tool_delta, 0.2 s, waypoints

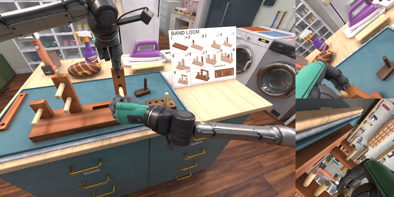R -80 283 329, -33 6 94, -93 17 -34, 4, tips 16 36 124, 24 55 125, 5 56 125, -10 43 56, -22 42 51. L -106 218 420, 1 100 0, 26 0 -96, 14, tips 14 -30 125, 23 -59 125, 6 -60 125, -10 -43 56, -22 -42 51. Base. Head -4 33. Camera 417, 1 65 76, 100 -1 0

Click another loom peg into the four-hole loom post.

R499500506501499500496t501519493i497489495m500489495r500500500l501499500 L500500501500500499486t501479493i498515494m500510495r501501500l501502501 B500501500
